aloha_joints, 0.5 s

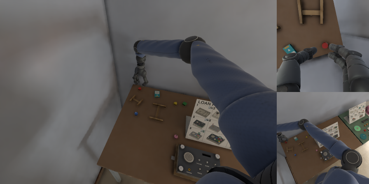R joints 80 19 -109 48 -68 8 84, 976 -236 87, -2 1 -100, 79 62 -1, 36, tips 0 -30 176, 15 29 178, -15 28 178. Torso joints 908. Base. Camera 138 -23 922, 65 -15 -74, -23 -97 0
[1.399, 0.329, -1.900, 0.830, -1.179, 0.143, 1.462, 0.24, 0.000, -0.030, 0.176, 0.015, 0.029, 0.178, -0.015, 0.028, 0.178, 0.908, 0.000, 0.000, 0.000]

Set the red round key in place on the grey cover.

[1.380, 0.306, -1.911, 0.783, -1.151, 0.135, 1.435, 0.24, 0.000, -0.030, 0.176, 0.015, 0.029, 0.178, -0.015, 0.028, 0.178, 0.908, 0.000, 0.000, 0.000]
